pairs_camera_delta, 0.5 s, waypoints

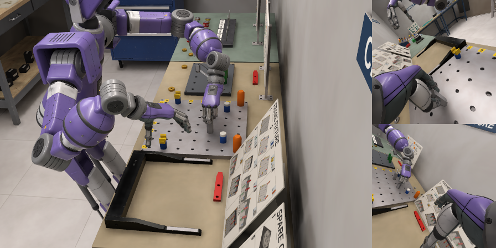R -57 30 1193, 21 77 60, 87 -43 24, 96, tips 15 -12 123, 21 106 124, 4 106 125, -13 107 122. L 90 -19 1578, 6 83 56, 28 -55 79, 14, tips 15 -31 124, 25 -58 125, 7 -62 125, -10 -43 56. Base. Camera 924, -6 -83 -55

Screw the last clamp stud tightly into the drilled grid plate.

R: position x=+0 y=+1 z=+0 rotation rx=+0.1 ry=+0.0 rz=+0.0 thumb thumb_x=+0 thumb_y=+0 thumb_z=+0 index index_x=+0 index_y=+0 index_z=+0 middle middle_x=+0 middle_y=+0 middle_z=+0 ring ring_x=+0 ring_y=+0 ring_z=+0 | L: position x=+1 y=+0 z=-1 rotation rx=+3.7 ry=+51.6 rz=+34.9 grip=-14 thumb thumb_x=+3 thumb_y=-31 thumb_z=-13 index index_x=-3 index_y=+15 index_z=-6 middle middle_x=-2 middle_y=+15 middle_z=-7 ring ring_x=+0 ring_y=+0 ring_z=+0 | base forward=+0 left=+0 turn_left=+0.0
